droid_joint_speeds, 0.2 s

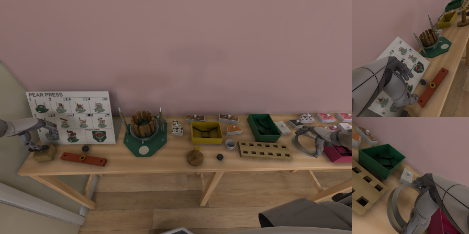R joints -15 79 -32 61 -19 17 106, 373 -790 904, 0 0 -100, 97 -25 0, 104, tips 8 -19 128, 26 119 131, 6 120 132, -11 118 129. L joints 53 83 -73 107 94 -31 -14, 606 399 1058, 0 0 -100, -72 70 0, 48, tips 13 -18 134, 24 -83 136, 6 -83 135, -11 -84 131. Torso joints 901. Base. Head -15 48. Camera 130 -23 1598, 64 -17 -75, -26 -97 0

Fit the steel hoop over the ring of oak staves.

[-0.26, 0.49, -0.02, 1.01, -0.02, -0.66, 0.46, 0.00, 0.000, 0.000, 0.000, 0.000, 0.000, 0.000, 0.000, 0.000, 0.000, 0.000, 0.000, 0.000, 0.00, 0.00, 0.00, 0.00, -0.01, 0.00, 0.01, 0.53, 0.000, 0.000, 0.000, 0.000, 0.000, 0.000, 0.000, 0.000, 0.000, 0.000, 0.000, 0.000, 0.000, 0.000, 0.000, 0.00, 0.00, 0.00]
